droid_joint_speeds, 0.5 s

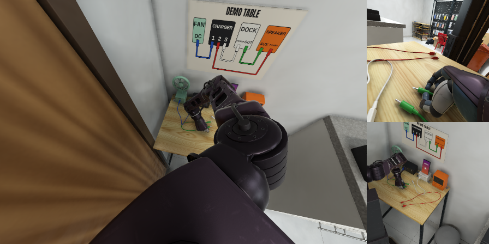R joints 55 46 -120 57 -72 76 49, 258 -401 850, -27 -43 -87, -85 53 0, 1, tips 15 27 91, 17 44 92, 5 37 54, -8 34 48, -18 35 43. Torso joints 855. Base. Head -42 60. Camera 100 -48 1559, 37 -33 -87, -68 -74 0

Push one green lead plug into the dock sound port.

[0.42, 0.70, -0.18, 1.20, -0.86, -0.40, 0.35, 1.00, 0.002, 0.009, -0.007, 0.002, -0.006, -0.007, 0.000, 0.002, -0.001, -0.002, 0.002, -0.002, 0.000, 0.000, 0.000, 0.000, 0.000, 0.000, 0.000, 0.00, 0.00]
